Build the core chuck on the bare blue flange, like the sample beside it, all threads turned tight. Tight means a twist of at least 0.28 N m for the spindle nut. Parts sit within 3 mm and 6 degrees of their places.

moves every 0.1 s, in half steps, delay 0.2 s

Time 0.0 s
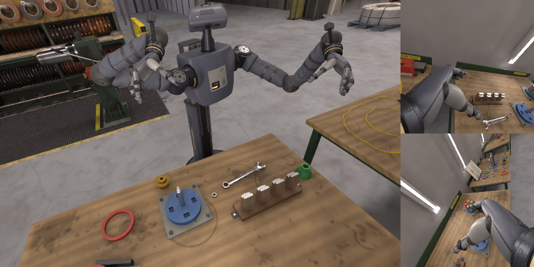C538 R461560384548548426413512452096t515488623i521606624m504606625r487607622l472604602e390568447 L610587415434559454445502583096t515512623i521394624m504394625r487393622l472396602e616627500

hold
R500496500 L500496500
R500486500e500486500 L500486500e500486500
R500474500e500474500 L500474500e500474500
R499462502e500462500 L499462502e500462500
R499452502e502454501 L499452502e501454498
R500448500e502450501 L500448500e502450497
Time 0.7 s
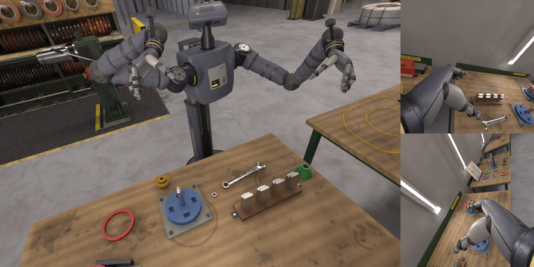C538 R461554383548548426413512452096t515488623i521606624m504606625r487607622l472604602e391563447 L610582415434559454445502583096t515512623i521394624m504394625r487393622l472396602e616622500

R500452500e502454501 L500452500e501454498
R500458500e500458500 L500458500e500458500
R500460500e500458500 L500460500e500460500
R502460501e500460500 L500460500e500460500
R501462503e500462500 L500462500e500462500
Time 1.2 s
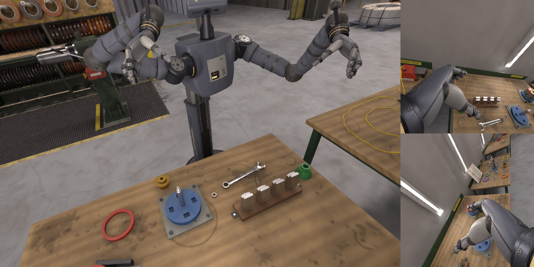C538 R461542383548548426413512452096t515488623i521606624m504606625r487607622l472604602e391550448 L610569415434559454445502583096t515512623i521394624m504394625r487393622l472396602e617609500

R500462500e500464500 L502464501e500464500
R500466500e498466499 L502466501e499466502
R500460500e500462500 L500460500e500460500
R500462500e500462500 L500462500e500462500
R500464500e500464500 L499464502e500464500
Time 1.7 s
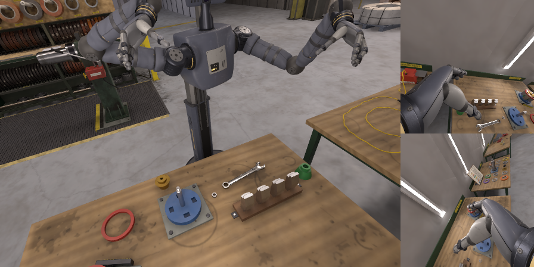C538 R461532384548548426413512452096t515488623i521606624m504606625r487607622l472604602e391542447 L610559415434559454445502583096t515512623i521394624m504394625r487393622l472396602e617601500

R500464500e500464500 L500464500e500464500
R500468500e498466499 L500468500e499466502
R499480502e498476496 L500480500e497478505
hold
hold
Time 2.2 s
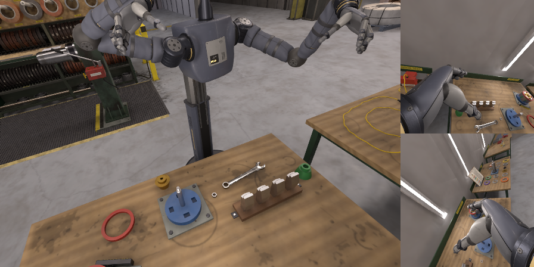C538 R461523384548548426413512452096t515488623i521606624m504606625r487607622l472604602e390531447 L610550415434559454445502583096t515512623i521394624m504394625r487393622l472396602e616590500

hold
hold
hold
hold
R500498500i499500500m500490500r500497501
Ri497500500m500466493r500476499l501488505
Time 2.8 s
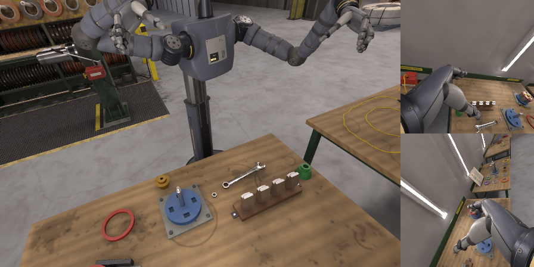C538 R461523384548548426413512452096t515488623i521606624m504606625r487607622l472604602e390531447 L610550415434559454445502583096t515512623i521394624m504394625r487393622l472396602e616590500

Ri495500500m501446471r501442481l505457504
Ri495500500m502453457r502442455l507438480
Rm501476463r503465451l505453456
Rl502481459
Rm501498493l500499478
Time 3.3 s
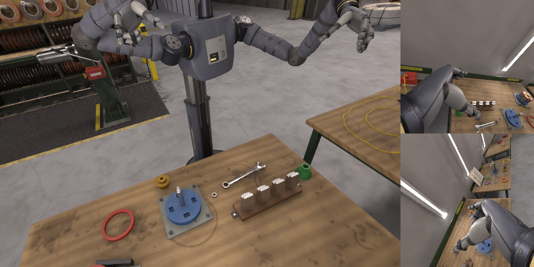C538 R461522383548548426413512452072t515488623i515605624m505545584r490540580l478540583e390531447 L610550415434559454445502583096t515512623i521394624m504394625r487393622l472396602e616589500

Rm501499495r500500495l501500494
Rr500501496l501501497
Rm500500498l501500498
R501502498
R503506492502498501500l500500499
R506510483504494501500
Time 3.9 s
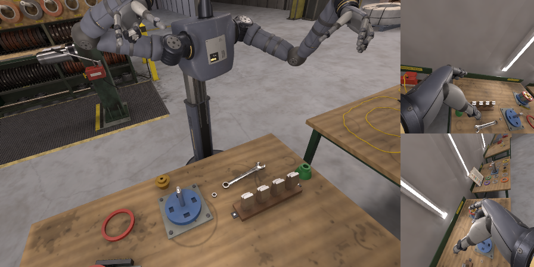C538 R461522383548548426413512452071t515488623i515605624m506543574r490540567l479539560e390531447 L610550415434559454445502583096t515512623i521394624m504394625r487393622l472396602e616589500

R510516473504492501500e505524470
R516524465506488502500e507534459
R519532455509486501500e509534461
R524538451511486502500e514538452
R529546447509484504500e518548447
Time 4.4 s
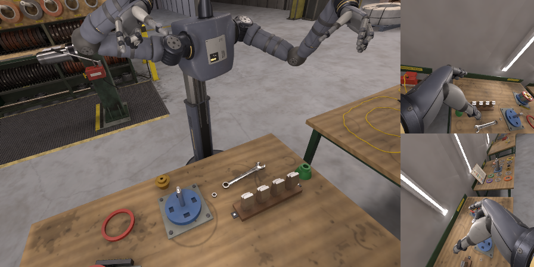C538 R464527377553552433417514446071t515488623i515605624m506543574r490540566l479539559e392537439 L610550415434559454445502583096t515512623i521394624m504394625r487393622l472396602e616589500

R537558443511480505500e523558443
R544570440511478505500e527564444
R549582439512476508500e534570444
R560592441512474508500e541574443
R569602445512474510500e548582445
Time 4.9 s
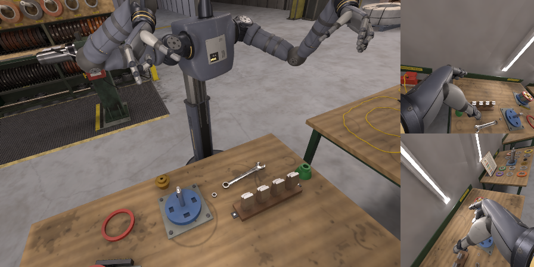C538 R474544362561560449428518433071t515488623i515605624m506543574r490540566l479539559e398553424 L610550415434559454445502583096t515512623i521394624m504394625r487393622l472396602e616589500

R580614454511472512500e556584451
R589622465511470512500e561588458
R596632477510468514500e571592465
R605636489509466515500e578594472
R612638504506464516500e581592481
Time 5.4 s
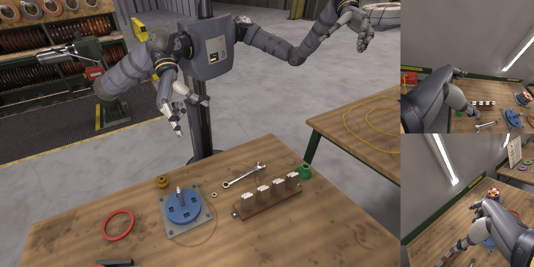C538 R495575349565572475446520418071t515488623i515605624m506543574r490540566l479539559e414577410 L610550415434559454445502583096t515512623i521394624m504394625r487393622l472396602e616589500

R618632517503466514500e585588491
R620618528500474507500e588586500
R619598534496482502500e589582510
R618580539492488497500e589574517
R615564544489492495500e586568525
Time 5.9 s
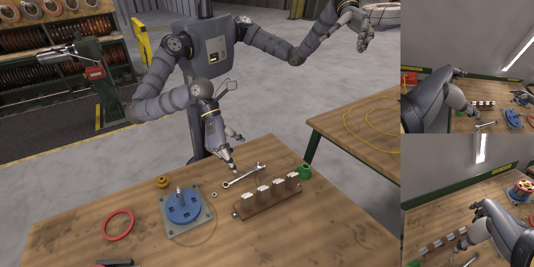C538 R526610352560580497470519406071t515488623i515605624m506543574r490540566l479539559e438601408 L610550415434560454444502583096t515512623i521394624m504394625r487393622l472396602e616589500

R612552551488494492500e585562531
R608542558488494492500e581554533
R601532561488492492500e576546537
R595522564488492492500e570540539
R586516563491494492500e565532540
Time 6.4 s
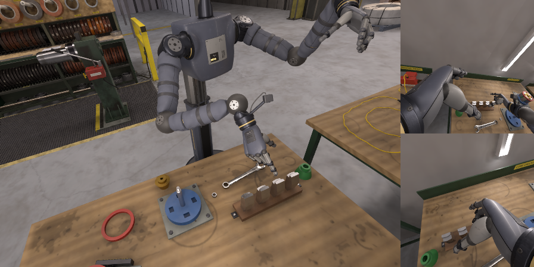C538 R555625363564577495478512403071t515488623i515605624m506543574r490540566l479539559e457614413 L610550415434559454445502583096t515512623i521394624m504394625r487393622l472396602e616589500

R576508559491494492500e557526537
R565504554492494495500e549522534
R554500549492494495500e541518532
R544498543494494494500
R533498533496496495500
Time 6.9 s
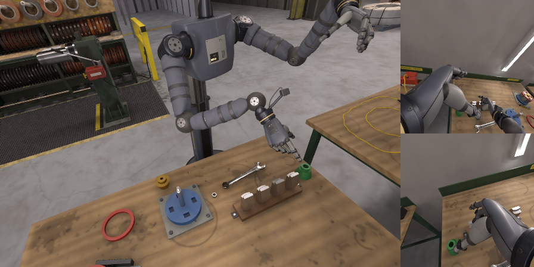C538 R578629379569572492485504401071t515488623i515605624m506543574r490540566l479539559e475623423 L610550415434559454445502583096t515512623i521394624m504394625r487393622l472396602e616589500

R522498521
R511498512498500499500
hold
R500498500
hold
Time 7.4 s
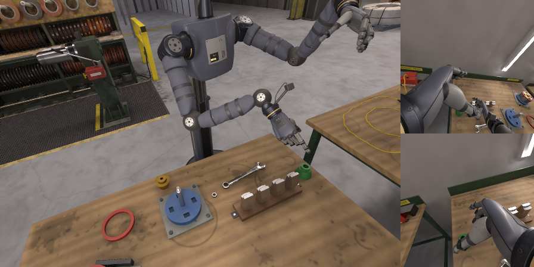C538 R587628387571570492488500401071t515488623i515605624m506543574r490540566l479539559e481625428 L610550415434559454445502583096t515512623i521394624m504394625r487393622l472396602e616589500

hold
R500500500
hold
R500504500t500505502i500489502
R500518500t500512502i500483502
R500540500t500511501i500485501
R502568501t500511500i500489500
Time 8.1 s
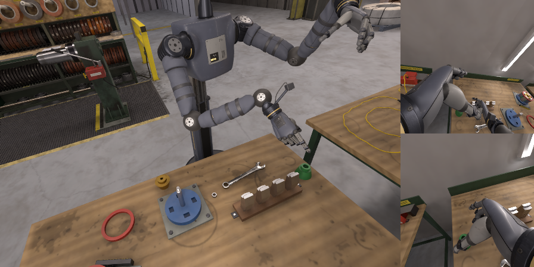C538 R587629387571570492488500401064t515491624i515598625m506543574r490540566l479539559e481625428 L610550415434559454445502583096t515512623i521394624m504394625r487393622l472396602e616589500

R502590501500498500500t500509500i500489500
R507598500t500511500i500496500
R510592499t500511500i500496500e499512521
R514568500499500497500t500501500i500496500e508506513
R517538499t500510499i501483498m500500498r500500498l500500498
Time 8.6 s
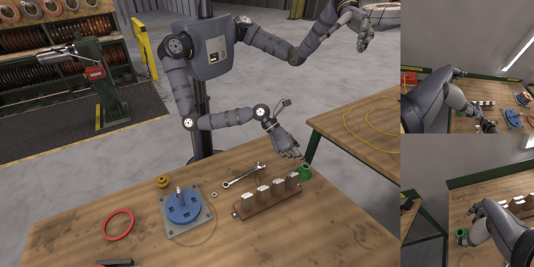C538 R588647387571570492489500401039t515507625i515581626m506543574r490540566l479539559e479629433 L610550415434559454445502583096t515512623i521394624m504394625r487393622l472396602e616589500

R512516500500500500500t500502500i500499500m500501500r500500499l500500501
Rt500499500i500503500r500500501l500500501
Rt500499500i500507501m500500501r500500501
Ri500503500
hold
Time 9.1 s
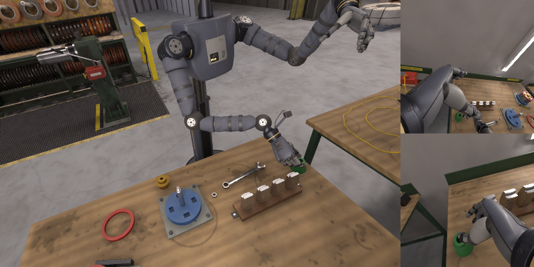C538 R591658386572569492489500401031t515514625i515576625m506544574r490540566l479539560e481630435 L610550415434559454445502583096t515512623i521394624m504394625r487393622l472396602e616589500

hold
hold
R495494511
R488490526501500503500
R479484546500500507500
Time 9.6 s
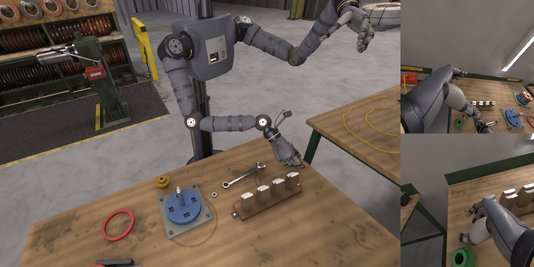C538 R591657387572569492489500401031t515515624i515578625m506544574r490540566l479539560e481630436 L610550415434559454445502583096t515512623i521394624m504394625r487393622l472396602e616589500

R474480562501502510500
R479488565501502510500e490512520
R488498559501500510500
R500512536
R510520511
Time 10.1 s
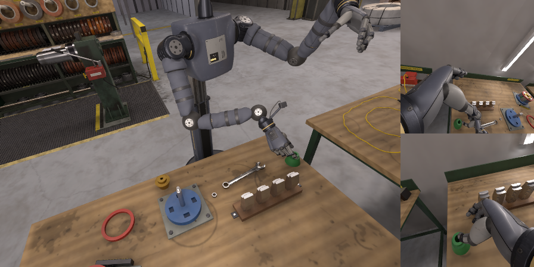C538 R586654401567574492488500401031t515515624i515578625m506544574r490540566l479539560e478633441 L610550415434559454445502583096t515512623i521394624m504394625r487393622l472396602e616589500

R508516498
hold
hold
hold
R497498508
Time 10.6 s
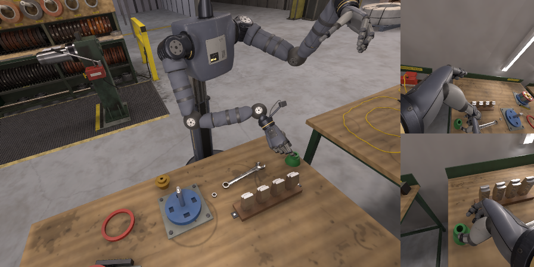C538 R587657404565575492489500401031t515515624i515578625m506544574r490540566l479539560e479633442 L610550415434559454445502583096t515512623i521394624m504394625r487393622l472396602e616589500

R497498512
hold
hold
R499500502
hold
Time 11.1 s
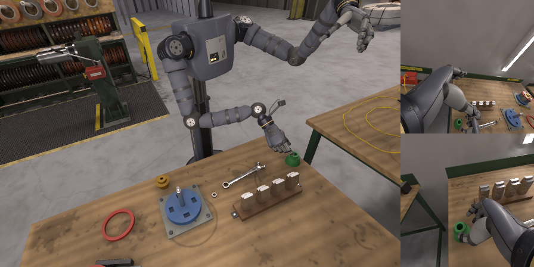C538 R587657405565575492489500401031t515515624i515578625m506544574r490540566l479539560e479634443 L610550415434559454445502583096t515512623i521394624m504394625r487393622l472396602e616589500

hold
hold
R506510499
R514522497
R521532497502500501500
R523536498
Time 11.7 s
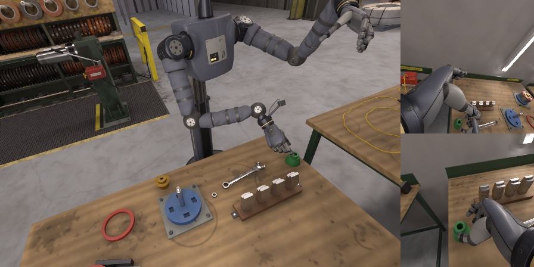C538 R587658405565575492489500401031t515515624i515578625m506544574r490540566l479539560e479634443 L610550415434559454445502583096t515512623i521394624m504394625r487393622l472396602e616589500

R516530498
R510520499
hold
R500502500
hold
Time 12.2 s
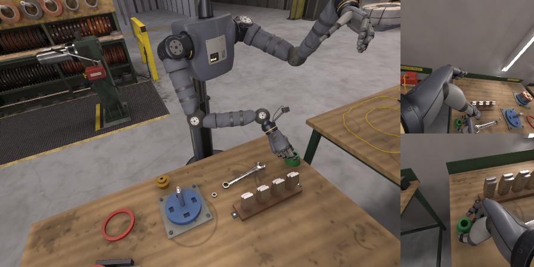C538 R592666404565576493489501401031t515515624i515578625m506544574r490540566l479539560e483633445 L610550415434559454445502583096t515512623i521394624m504394625r487393622l472396602e616589500

hold
Rt500509500i500492500
Rt500513500i500488500
Rt500512500i500488500
Rt500501500i500497500
Rt501511497i502487497m500500498r500500498l500500498
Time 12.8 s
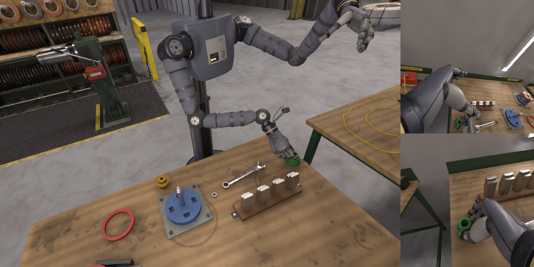C538 R592666404565576493489501401018t515523625i515571626m506543574r490540566l479539560e483633445 L610550415434559454445502583096t515512623i521394624m504394625r487393622l472396602e616589500

Rt502524492i504475491m500500497r500500497l501500497
Rt503532488i505468487m500500497r500500497
Rm500500497r500500497l501501497
Rt504534487i506467486m500500497r500500497
Rm500500497r500500497l500500498
Rm500500497r500500497l500500498
hold
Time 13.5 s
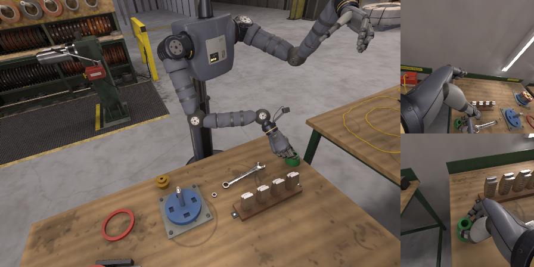C538 R592666405565576493489500401016t515525624i515568625m507544569r490540561l479540555e484633445 L610550415434559454445502583096t515512623i521394624m504394625r487393622l472396602e616589500

Ri506468487m500500497r500501497l500501498
R498496499e500496493
R499486497e501496491
R498472496m500501498r499501499l500501499e500498493
R495456497e497496491
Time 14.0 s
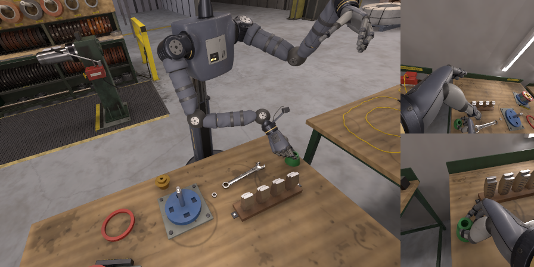C538 R592666405565576493489501401016t514525624i514568625m507544565r491541557l479541552e483633444 L610550415434559454445502583096t515512623i521394624m504394625r487393622l472396602e616589500

R473448490e478498483
R440446475r500502499l500501499e447502475
R412452462e423502469
R400456456e412496467
R398460455e408490469
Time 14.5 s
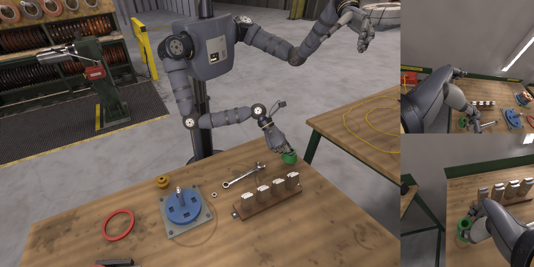C538 R580654399565576493489501401016t514525624i514569625m507545563r490543556l478542551e473633439 L610550415434559454445502583096t515512623i521394624m504394625r487393622l472396602e616589500

R400460456e407482471
R401460457e407476471
R401460457e406470472
R400462456e405462474
R400460456e404452476
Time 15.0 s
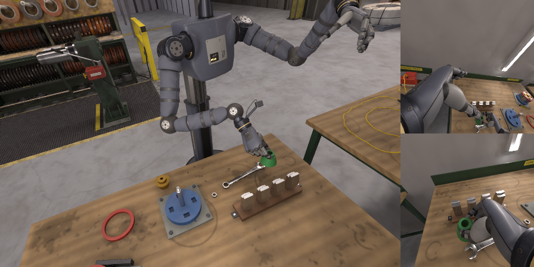C538 R553644388565576493489501401016t514525624i514568625m507545563r490543556l478542551e447628432 L610550415434559454445502583096t515512623i521394624m504394625r487393622l472396602e616589500

R400460456e402444479
R400460456e401434483
R401462457e402422486
R400462456e403410492
R399462458498502499500e405396496
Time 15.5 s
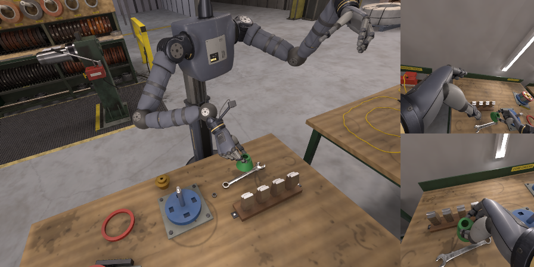C538 R525635376565576493489501401016t514525624i514569625m507545563r490543556l478542551e420612428 L610550415434559454445502583096t515512623i521394624m504394625r487393622l472396602e616589500

R397460457e410378499
R405462460
R419464464e445416519
R425466465e462476540
R415464462499500502500e466500552
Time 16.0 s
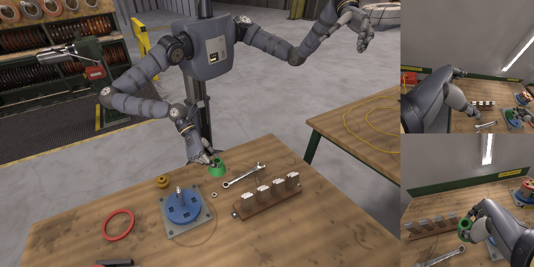C538 R499626366565575493488500401016t513525624i514569625m507545563r490543556l478542551e398583430 L610550415434559454445502583096t515512623i521394624m504394625r487393622l472396602e616589500

R404460457e468498553
R397462452e471494548
R399472454e479496539
R420496465e488504530
R446520477t507534487e499522521
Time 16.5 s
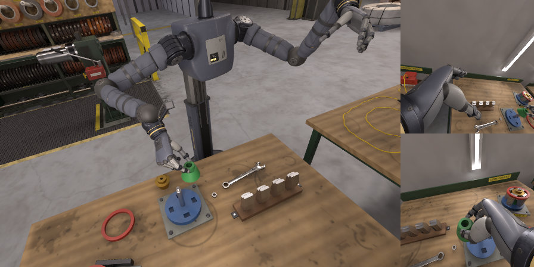C538 R473619355565576493489500401016t513525624i514569625m507545563r490543556l478542551e390582443 L610550415434559454445502583096t515512623i521394624m504394625r487393622l472396602e616589500

R474530488e502522511
R492526497e504516505
R499518502e502506501
R501512503
R501504503
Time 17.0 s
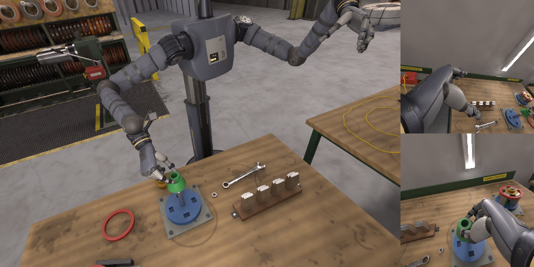C538 R466626352565576493489500401016t515525624i515568625m507545563r490543556l478542551e390586446 L610550415434560454445502583096t515512623i521394624m504394625r487393622l472396602e616589500

hold
R499496502
hold
hold
hold
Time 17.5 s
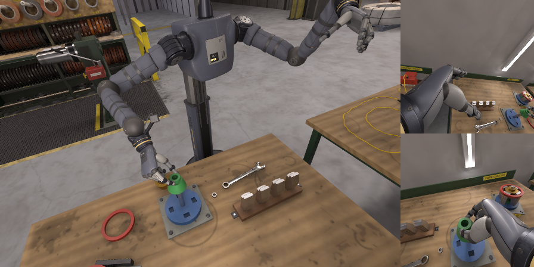C538 R466628352565576492488500401016t515525624i515568625m507545563r490543556l478542551e391586446 L610550415434559454445502583096t515512623i521394624m504394625r487393622l472396602e616589500

R499494504
R499492504
hold
R501494503
hold
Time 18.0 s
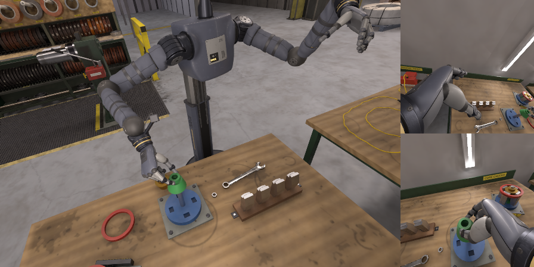C538 R466627352565576492488500401016t515525624i515568625m507545563r490543556l478542551e390587446 L610550415434559454445502583096t515512623i521394624m504394625r487393622l472396602e616589500

hold
R503504499
R504514498
R501520498
R500522500
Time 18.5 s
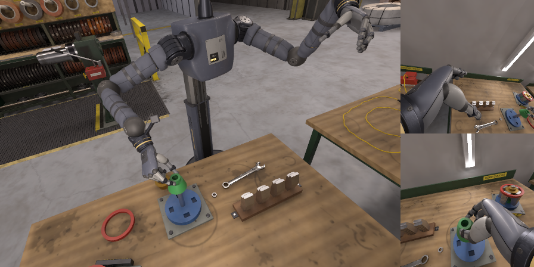C538 R466629352565576493488500401016t515525624i515568625m507545563r490543556l478542551e391587445 L610550415434559454445502583096t515512623i521394624m504394625r487393622l472396602e616589500

R499524502
R499526502
R499534502
R501546503
R499556502e509514494
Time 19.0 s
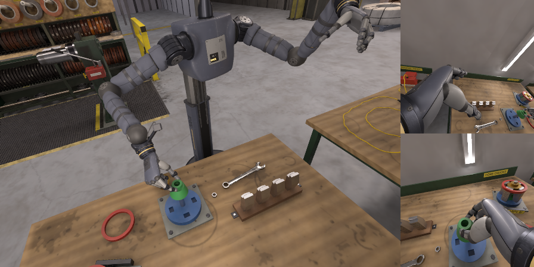C538 R466637351565576492489500401016t515525624i515568625m507545563r490543556l478542551e392588445 L610550415434559454445502583096t515512623i521394624m504394625r487393622l472396602e616589500

R499562502e512518493
R501560503t504534487e513522494
R502550501e514522497
R502534501e511516498
R501518503e507510497
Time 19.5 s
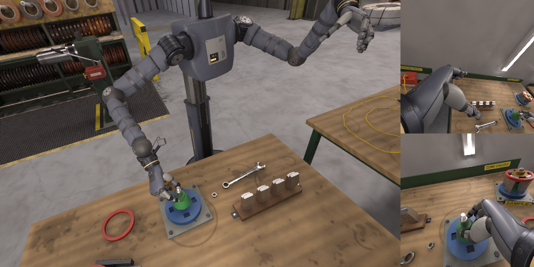C538 R466653351565576493489500401016t515525624i515568625m507545563r490543556l478542551e394593443 L610550415434560454445502583096t515512623i521394624m504394625r487393622l472396602e616589500

R499506502e502506501
Re500502500
R501500503
hold
R501502503t503526492i505475492
Rt501509498i502491498
